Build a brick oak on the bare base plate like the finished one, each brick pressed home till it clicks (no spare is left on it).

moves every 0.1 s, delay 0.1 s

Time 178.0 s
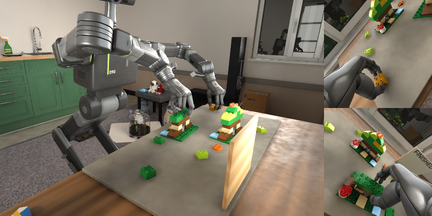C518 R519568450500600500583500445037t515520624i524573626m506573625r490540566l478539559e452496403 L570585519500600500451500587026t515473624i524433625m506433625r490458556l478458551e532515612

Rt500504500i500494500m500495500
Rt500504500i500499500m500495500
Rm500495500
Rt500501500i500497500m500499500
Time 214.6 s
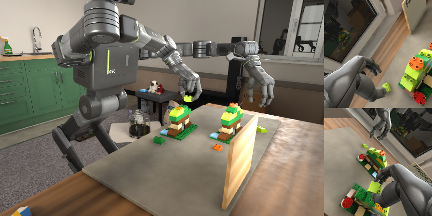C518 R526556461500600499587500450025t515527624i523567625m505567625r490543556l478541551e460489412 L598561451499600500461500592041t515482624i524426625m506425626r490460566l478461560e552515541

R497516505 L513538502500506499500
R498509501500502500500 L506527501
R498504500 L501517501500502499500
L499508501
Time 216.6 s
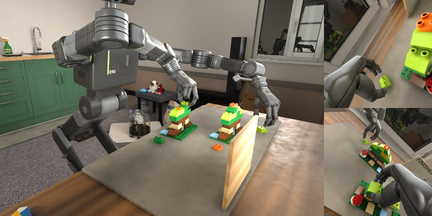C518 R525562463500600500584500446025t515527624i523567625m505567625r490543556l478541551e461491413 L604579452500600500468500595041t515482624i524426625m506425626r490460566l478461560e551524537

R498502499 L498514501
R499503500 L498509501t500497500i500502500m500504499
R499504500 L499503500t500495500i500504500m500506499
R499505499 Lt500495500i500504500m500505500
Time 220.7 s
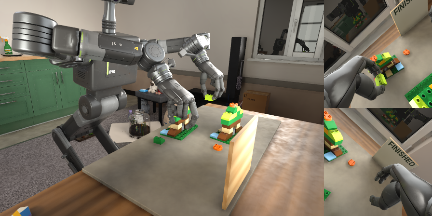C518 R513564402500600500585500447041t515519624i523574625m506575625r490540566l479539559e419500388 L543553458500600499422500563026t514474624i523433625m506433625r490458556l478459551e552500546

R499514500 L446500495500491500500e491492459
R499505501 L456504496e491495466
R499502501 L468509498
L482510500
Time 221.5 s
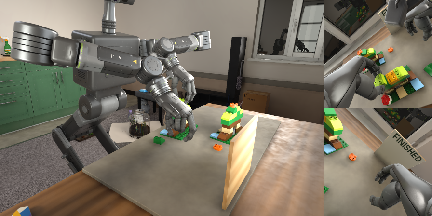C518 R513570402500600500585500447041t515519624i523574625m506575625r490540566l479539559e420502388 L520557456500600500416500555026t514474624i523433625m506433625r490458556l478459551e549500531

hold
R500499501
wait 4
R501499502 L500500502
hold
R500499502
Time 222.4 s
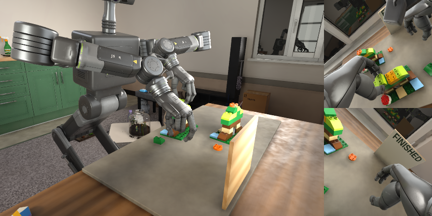C518 R513570402500600500585500447041t515519624i523574625m506575625r490540566l479539559e420502388 L520557456500600500416500555026t514474624i523433625m506433625r490458556l478459551e549501531

L500499502
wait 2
L501498500
L502498499
L502500499
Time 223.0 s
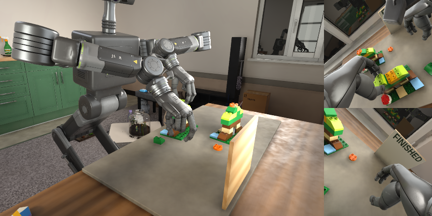C518 R513570402500600500585500447041t515519624i523574625m506575625r490540566l479539559e420502388 L520557456500600500416500555026t514474624i523433625m506433625r490458556l478459551e549500531

L500502500
L499503501
L499503501
L500504501
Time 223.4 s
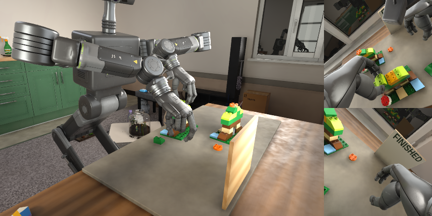C518 R513570402500600500585500447041t515519624i523574625m506575625r490540566l479539559e420502388 L521558455500600500416500555026t514474624i523433625m506433625r490458556l478459551e549501531

L500504502t504468488
L500506502
L500508502
L500510502
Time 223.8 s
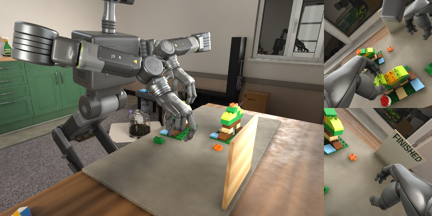C518 R513570402500600500585500447041t515519624i523574625m506575625r490540566l479539559e420502388 L521559455500600499416501555026t514474624i523433625m506433625r490458556l478459551e549502531

L500509503
hold
L500509502
hold
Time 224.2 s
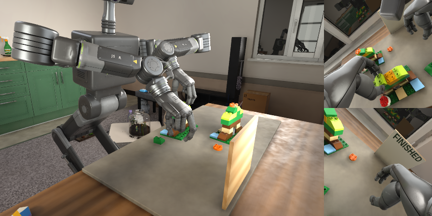C518 R513570402500600500585500447041t515519624i523574625m506575625r490540566l479539559e420502388 L521560455500600499416501555025t514474624i523433625m506434625r490458556l478459551e549503531

hold
L500504502t502483495i499508498m500508497
L500500502t499500500i500501500m500501500
L500498501t500501500i500499500m500499500
L499497502t500501500i500498500m500498500
L499491503t500501500i500498500m500498500
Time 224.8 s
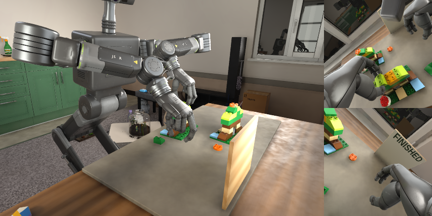C518 R513571402500600500585500447041t515519624i523574625m506575625r490540566l479539559e420502388 L521559455500600500416500555030t514477624i523432625m506433625r490458556l478459551e549502531

R499498503 L502485505t500502500i500497500m500497500e501489507
R496498508e500496501 L513481515t500506500i500494500m500494500r500500503l500500502e505487522
R491499515 L524481527t501505500r500501504l500501503
R484499526500499500500 L531482538t501503500i500497500r500503504l501502506
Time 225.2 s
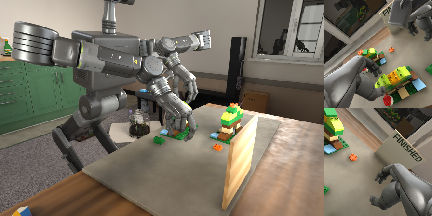C518 R512570404500600500585500447041t515519624i523574625m506575625r490540566l479539559e420501388 L524554459500600500416500555038t514480624i523427625m506427625r490458558l478459552e551498539

R477500536500498500500 L533483544r500502505
R471502542500497500500e495500499 L533482545r500500504l500500503e502497563
R470505542500497500500e498501500 L531482543r500500504l500500502e498497560
R475510534 L526487535t500499500l500500502
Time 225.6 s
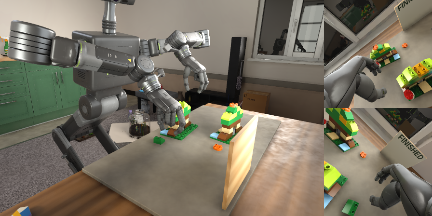C518 R503571418501600500586499449041t515519624i523574625m506575625r490540566l479539559e417501388 L537547476500600499416500555042t515482624i523425625m506425625r490460563l478460557e552497564

R483514523500499501500 L520494527r500500502
R491514512 L512501516
R497509504 L505504508
R499505501 L501504502
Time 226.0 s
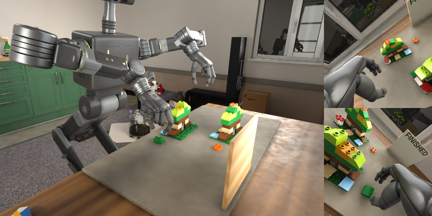C518 R497576426500600500587500450041t515519624i523574625m506575625r490540566l479539559e419505388 L545545485500600499416500555041t515481624i523425625m506425625r490460566l479460559e551499574

hold
L499500500
hold
R499500500
hold
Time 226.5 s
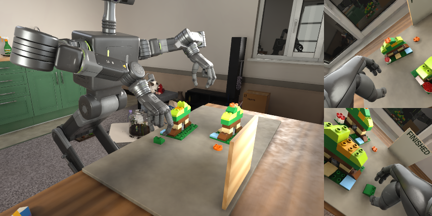C518 R497577426500600500587500450041t515519624i523574625m506575625r490540566l479539559e419505387 L545546485500600500416500555041t515481624i523425625m506425625r490460566l479460559e551500574

hold
hold
hold
L499499500
R499499500
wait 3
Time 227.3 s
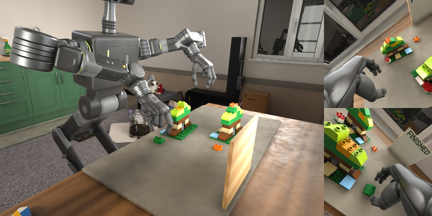C518 R497577426500600500587500450041t515519624i523574625m506575625r490540566l479539559e419505387 L545546485500600500416500555041t515481624i523425625m506425625r490460566l479460559e551500574

R499503500
R499509500
R499515500
R499517501
R499514501e504506500
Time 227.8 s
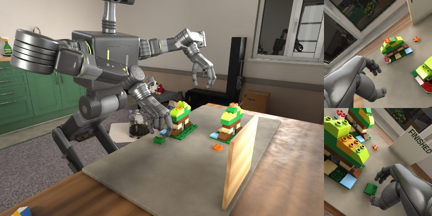C518 R497582426500600500587500450041t515519624i523574625m506575625r490540566l479539559e420509387 L545546485500600500416500555041t515481624i523425625m506425625r490460566l479460559e551500574

R499509501
hold
hold
hold
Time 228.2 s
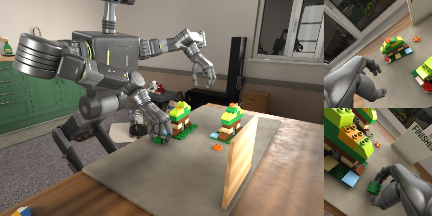C518 R497585426500600500587500450041t515519624i523574625m506575625r490540566l479539559e420509387 L545546485500600500416500555041t515481624i523425625m506425625r490460566l479460559e551500574

Rt500505500i500496500m500496500
R500500500
Rm500496500
Rt500504500i500497500m500496500
Ri500497500m500496500
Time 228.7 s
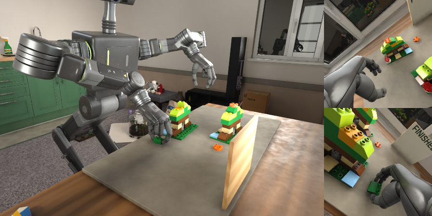C518 R497585426500600500587500450032t515523624i523571625m506571625r490540566l479539559e421510387 L545546485500600500416500555041t515481624i523425625m506425625r490460566l479460559e551500574

Rt500503500i500497500m500496500
Rt500499500i500496500m500501500
Rt500506499i500499500m500498499
Rt502520495i499493498m500492497r500501498l500500498
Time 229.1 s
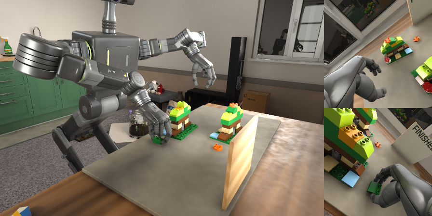C518 R497585426500600500587500450029t515524624i524568625m506569625r490540566l479539559e421510387 L545546485500600500416500555041t515481624i523425625m506425625r490460566l479460559e551500574

Rt503532489i498488496m500486494r500500497
Rt503532488i498485496m500484494l500500497
Rt503531488i498483495m499483494r500500497
Rr500500497l501501498
Rr500500497l501501498
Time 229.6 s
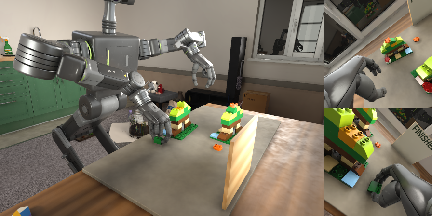C518 R497585426500600500587500450025t515527624i523568625m506568625r490540562l479539556e421510387 L545546485500600500416500555041t515481624i523425625m506425625r490460566l479460559e551500574

Rr500500497l500501498
hold
Rr500501497l500500498 Lt500503501i500495501m500504498
Lt499513502i497485502m499519487
Rl500501498 Lt500523500i496475500m499527471
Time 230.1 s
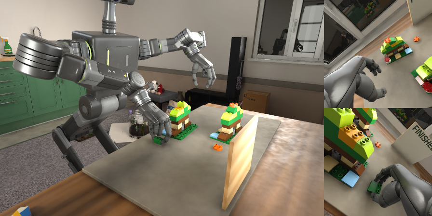C518 R497585426500600500587500450025t515527624i523568625m505567625r491541558l479541553e421510387 L545546485500600500416500555043t515483625i523423626m506428624r490460566l479460559e551500574

Lt500526498i494478499m500525456
Rr499501499l500501499 Lt500519497i494484497m501513468
Lt500510498m501503481
Lm501500492
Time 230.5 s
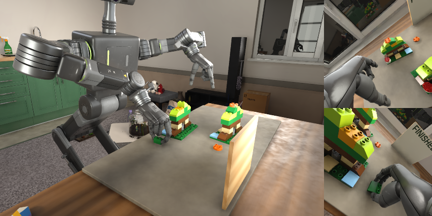C518 R497585426500600500587500450025t515527624i523568625m505567625r490542557l478542552e421510387 L545546485500600500416500555069t515510624i516396624m506457580r490460566l479460559e551500574

Rr500502499l500500499
hold
R499498500
R499492500500498500500
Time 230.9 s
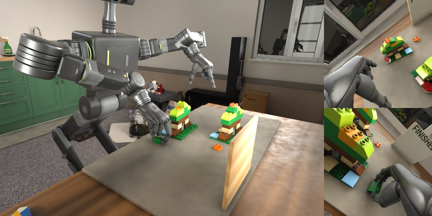C518 R497585426500600500587500450025t515527624i523568625m505567625r490543556l478542551e421510387 L545546485500600500416500555071t515512623i515396624m507456574r490460566l479460559e551500574

R499486501500495500500
R500480501500487500500
R500477501500479500500
R501474502500471500500e477479499
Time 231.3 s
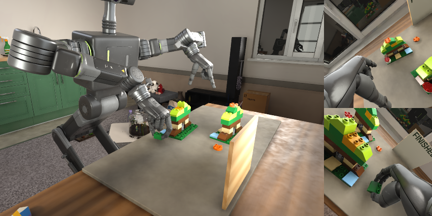C518 R497579426500600500594500465025t515527624i523568625m505567625r490544556l478542551e415505387 L545546485500600500416500555071t515512623i515396624m507456574r490460566l479460559e551500574

R502473503500467500500t502531488e480475501
R503474505500465500500
R505475506500464500500
R506477506500465500500
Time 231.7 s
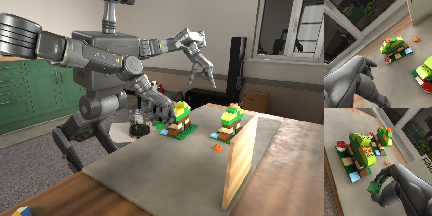C518 R498568428500600500599500512025t515527624i523568625m505568625r490544556l478542551e409496388 L545546485500600500416500555071t515512623i515396624m507456574r490460566l479460559e551500574

R507478507500465500500
R508480509500464500500
R508482510501464500500
R509484512501464500500
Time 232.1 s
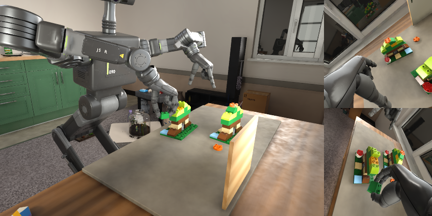C518 R502560431500600499582500557025t515527624i523568625m505568625r490544556l478542551e413496388 L545546485500600500416500555071t515512623i515396624m507456574r490460566l479460559e551500574

R510485512501464500500
R511486513500464500500
R511488512500464500500e537506508
R511491513500464500500
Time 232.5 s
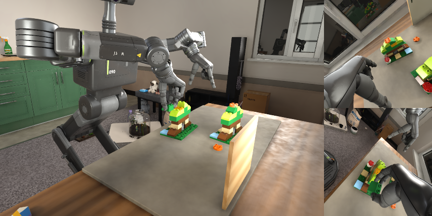C518 R507555435500600500545500589025t515527624i523568625m505568625r490544556l478542551e425500389 L545546485500600500416500555071t515512623i515396624m507456574r490460566l479460559e551500574

R510492513500465500500
R507492512500465500500
R506490512500465500500e538500518
R506488513500465500500e538497521
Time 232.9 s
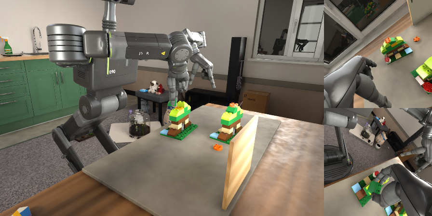C518 R510552440500600500497500600025t515527624i523568625m505568625r490544556l478542551e441502395 L545547485500600500416500555071t515512623i515396624m507456574r490460566l479460559e551500574

R507486514499466500500e538496524
R508489515500466500500e539498527
R509494516500466500500e538499530
R508505513500466500500t501531488i499484495e535504530
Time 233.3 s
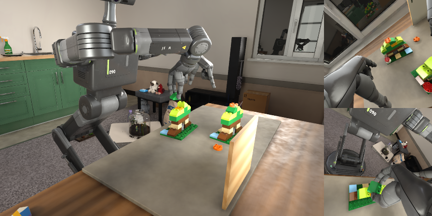C518 R514548446500600501451499587025t515527624i523568625m505568625r490544556l478542551e457501406 L545547485500600500416500555071t515512623i515396624m507456574r490460566l479460559e551500574

R506514510499467500500e530508528
R502519505500472500500e522510521
R500517503500479500500
R499512500500486499500 L498498499
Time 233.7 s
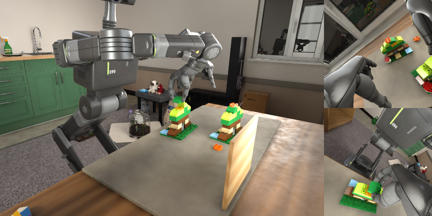C518 R516555449499600501421499561025t514527624i524568625m505568625r490544556l478542551e466504414 L545547485500600500416500555071t515512623i515396624m507456574r490460566l479460559e551500574

R499507500499491499500
R499503500
R499502500500498500500
hold
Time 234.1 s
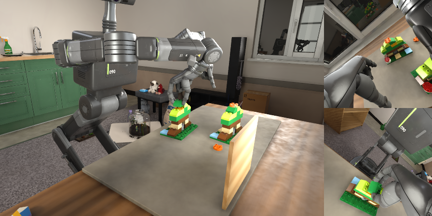C518 R516557449500600500416500554025t514527624i524568625m505568625r490544556l478542551e467505416 L545546485500600500416500555071t515512623i515396624m507456574r490460566l479460559e551500574

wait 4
Rt504531488m500483493
R498499499
hold
R498499500
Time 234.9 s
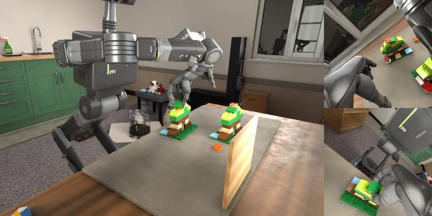C518 R516557449500600500416500554025t515527624i524568625m506568625r490544556l478542551e467506415 L545547485500600500416500555071t515512623i515396624m507456574r490460566l479460559e551500574

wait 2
R500499501
R502499502501501500500
R502500503
R500501502
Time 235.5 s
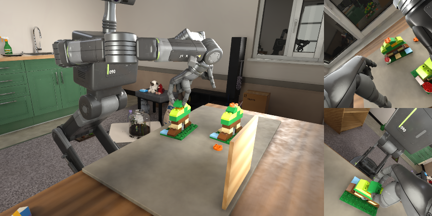C518 R517557449500600501416499555025t515527624i524568625m506568625r490544556l478542551e468506416 L545546485500600500416500555071t515512623i515396624m507456574r490460566l479460559e551500574

R499503501
R499503500
R499504500
R498504500
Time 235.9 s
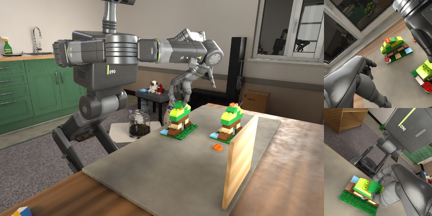C518 R517559450500600501416499555025t515527624i524568625m506568625r490544556l478542551e468507416 L545546485500600500416500555071t515512623i515396624m507456574r490460566l479460559e551500574

R498506500
R498508500
R498510499
R498512499
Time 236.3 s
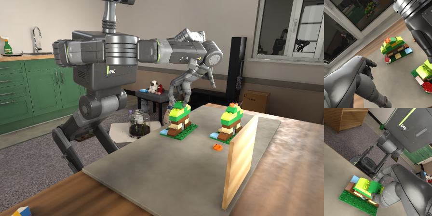C518 R517559450500600501416500555025t515527624i524567625m506567625r490544556l478542551e468507416 L545546485500600500416500555071t515512623i515396624m507456574r490460566l479460559e551500574

hold
hold
hold
R499503500
R500497500e501495502
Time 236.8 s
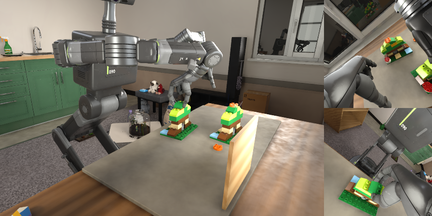C518 R517559450500600501416500555025t514526624i524566624m506567624r490544556l478542551e468508416 L545547485500600500416500555071t515512623i515396624m507456574r490460566l479460559e551500574

R500496501
R499497501
hold
R498499500
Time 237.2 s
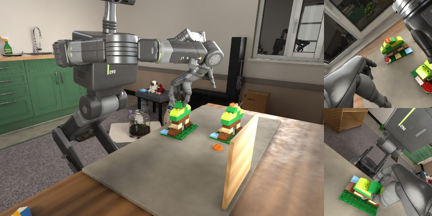C518 R517559450500600501416499555025t514526624i524567625m506567625r490544556l478542551e468506416 L545547485500600500416500555071t515512623i515396624m507456574r490460566l479460559e551500574

R498502500
R498504500
R498505499
R498506499
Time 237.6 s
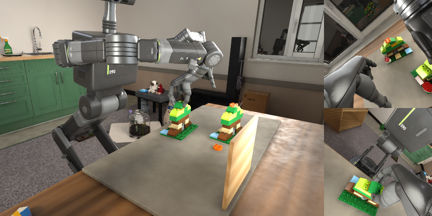C518 R517559450500600501416500555025t514526624i524567625m506567625r490544556l478542551e468507416 L545546485500600500416500555071t515512623i515396624m507456574r490460566l479460559e551500574

R498508499
R498508499
R498507499
hold
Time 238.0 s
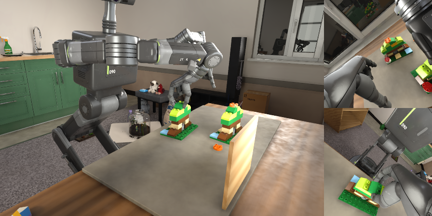C518 R517560450500600501416500555025t514526624i524566625m506567624r490544556l478542551e468507416 L545546485500600500416500555071t515512623i515396624m507456574r490460566l479460559e551500574

hold
R499502499t502517495i499493498m500492497
R499497500t500499500i500499500m500499500
R499496500i500501500m500501500
R499495500t500499500i500501500m500501500
R498490500t500499500i500502500m500502500
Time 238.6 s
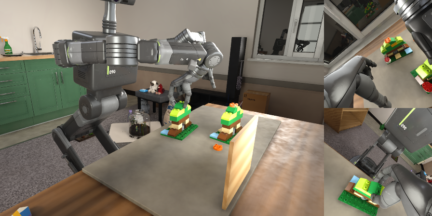C518 R517560450500600501416499555029t514523624i524568625m506568625r490544556l478542551e468507416 L545547485500600500416500555071t515512623i515396624m507456574r490460566l479460559e551500574

R496484499t500498500i500503500m500502500
R488481493t500494499i500506500m500506500r500498504l500499503
R477482486t501495500r500499503e480488480 L499499499t500498501i500503501
R463484477t501497500r500498506l501498506e468488469 L499500492t500492501i500508501
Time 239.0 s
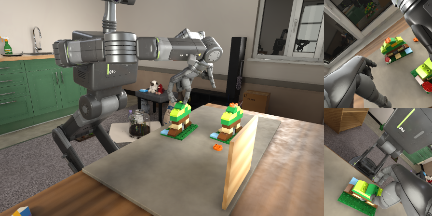C518 R515554449500600501416500555037t514520624i524572625m506572625r490542558l478541552e464504412 L545546485500600499416500555071t515512623i515396624m507456574r490460566l479460559e551500574

R453485472l501499504e459490464 L499501483t500488501i500512501
R446488470500500500500t500501500r500500504l500500503e453494463 L500503470t500487501i500510500
R445489471r500500502l500500502e451496467 L501505458
R444488471r500500502e448495471 L501509447i499507490
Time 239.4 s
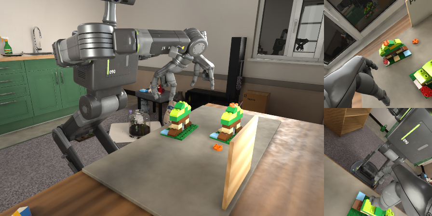C518 R496549438501600500416500555041t515518624i524574625m506575625r490541563l478540557e445500398 L545547477500600500416500555051t515499627i515410626m507456574r490460566l479460559e553499563

R445486472499500501500r500500502e447488477 L501512440t500499498i500510484
R447487473r500500502l501500501e447485482 L500513437t500495493i501510483
R452489476r500499501e451491486 L500512436500499500500t500490486i500502492
R465496482r500499501e465499491 L502510437t501489483i501503496
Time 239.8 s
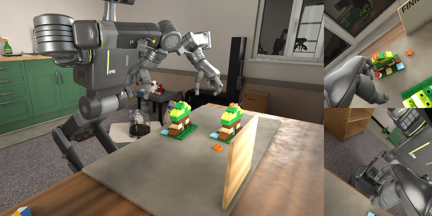C518 R474544427501600500416501555041t515519624i524574625m506575625r490541565l479540559e424496390 L546552453500600500416499555039t515493622i516422609m507456574r490460566l479460559e551501538

R476503488l500499501 L504510437499499499500t501492489i500500499
R488507494 L506517440499499499500t500497502i501507498m500500499
R495507498 L506527446t499503502i500502500m499500500
R499504501500500500500 L506539456t499499498e479523459
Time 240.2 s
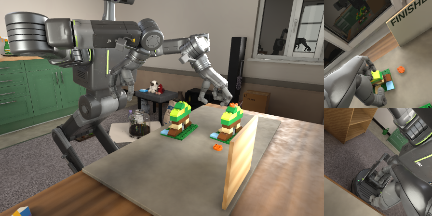C518 R466545422500600500416500555041t515519624i524574625m506575625r490540566l479539560e417497388 L547558427500600501415499553028t516484611i516425607m506456574r490460566l479460559e543506516

R500502502 L505546468t501492494i501505498m500500498r500500498l500500499e482526469
L503545482t501498496i500499500m500500501r500500501l500500501e487526480
L502537492t500500501i500502499m501500500r499500500l501500500
L501525499t500503499i499496501m500500501r500500501l500500501
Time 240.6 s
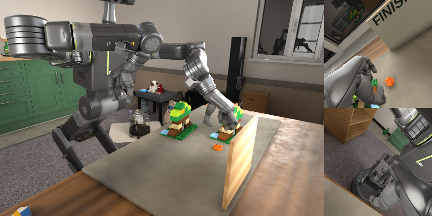C518 R466546422500600500416500555041t515519624i524574625m506575625r490540566l479539560e417498388 L549576415500600501415499553024t516480607i517427607m506456574r490460565l478461559e537516507

L500515501t500501499
L500507501
L500504501
hold
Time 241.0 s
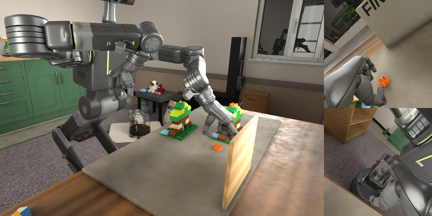C518 R466546422500600500416500555041t515519624i524574625m506575625r490540566l479539560e417498388 L549582415500600500415500553027t516482606i516424607m506456574r490460566l478460560e536519506

hold
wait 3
R500499502
R501499502 L501498502
hold
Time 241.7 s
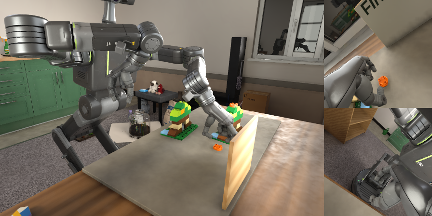C518 R466546422500600500416500555041t515519624i524574625m506575625r490540566l479539560e417498388 L549583415500600500415500553027t516482606i516424607m506456574r490460566l478460560e536519506

R500499502
hold
hold
L499504501
L499509501
